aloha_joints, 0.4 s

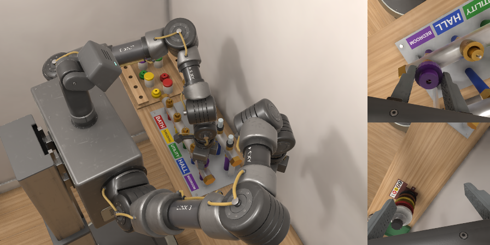R joints 154 43 -131 122 -75 41 -153, 404 -335 387, 0 0 -100, 76 65 0, 110. L joints 104 -14 -108 103 -66 8 159, 378 -78 126, 0 -1 -100, 73 68 0, 41. Torso joints 736. Base. Camera -54 -722 1422, 28 51 -81, 87 -50 -1
[1.809, -0.242, -1.881, 1.789, -1.156, 0.143, 2.778, 0.37, 2.696, 0.743, -2.282, 2.124, -1.311, 0.722, -2.662, 1.00, 0.736, 0.000, 0.000, 0.000]

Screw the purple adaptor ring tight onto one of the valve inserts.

[1.826, -0.240, -1.865, 1.798, -1.168, 0.157, 2.786, 0.28, 2.698, 0.744, -2.281, 2.125, -1.313, 0.724, -2.662, 1.00, 0.736, 0.000, 0.000, 0.000]
